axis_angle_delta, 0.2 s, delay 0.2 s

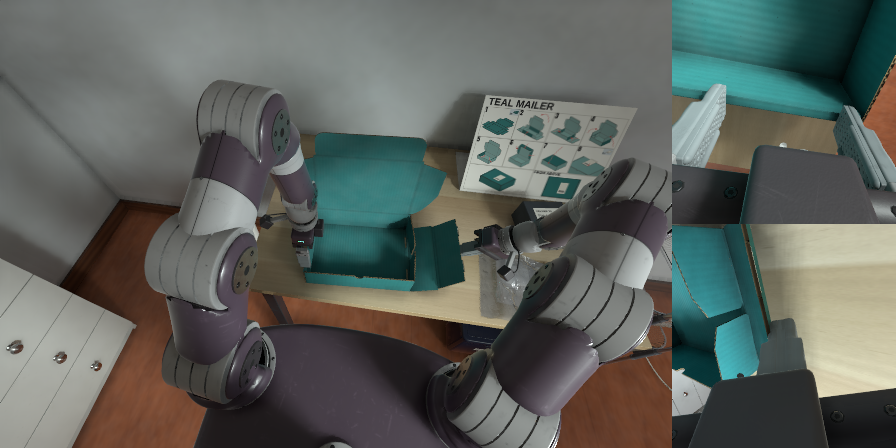R 447 -259 812, 14 59 -80, 6 -81 -59, 0. L 385 150 827, 0 0 -100, -100 -8 0, 93. Base. Camera 9 9 1531, 54 9 -83, 17 -99 0

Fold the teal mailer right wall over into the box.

right position: -0.1 1.4 0.6; rotation: 0.66 0.57 0.49 0.3
left position: -0.1 0.0 -0.9; rotation: -0.89 0.31 0.34 0.1; gripper: 9.4
